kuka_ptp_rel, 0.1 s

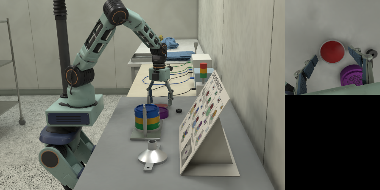R joints 27 34 63 120 -40 51 -5, 402 165 889, 1 0 -100, 90 -44 1, 104. Torso joints 305. Base. Camera 501 -1590 1442, -10 95 -28, 99 10 -4

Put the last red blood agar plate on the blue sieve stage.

GRIP(102.7)
